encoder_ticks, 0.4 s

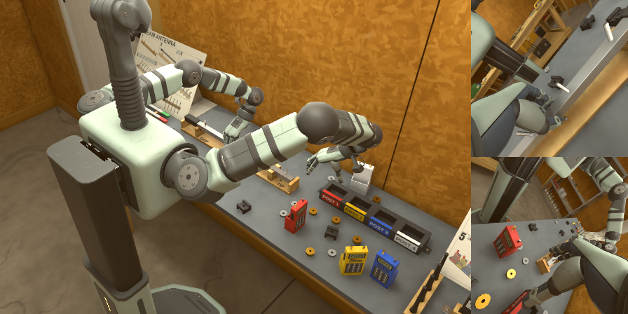R joints 136 37 3 85 -3 -70 -126, 466 -320 172, 1 1 -100, -32 95 0, 81, tips 13 -10 103, 18 89 104, 3 90 105, -11 90 102. L joints 101 -11 4 50 -26 -87 -145, 497 97 54, 0 5 -100, 100 -5 0, 15, tips 13 -25 104, 17 -53 105, 4 -53 105, -11 -52 102. Torso joints 781. Base. Camera -376 -762 1031, 55 53 -65, 68 -73 -2
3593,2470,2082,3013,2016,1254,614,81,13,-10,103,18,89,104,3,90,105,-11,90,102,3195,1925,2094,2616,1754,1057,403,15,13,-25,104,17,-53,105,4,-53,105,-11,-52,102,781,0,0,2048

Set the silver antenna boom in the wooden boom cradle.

3593,2470,2081,3013,2015,1254,614,81,13,-10,103,18,89,104,3,90,105,-11,90,102,3187,1937,2097,2618,1742,1073,394,0,12,-44,97,17,-42,101,3,-48,103,-11,-49,101,781,0,0,2048
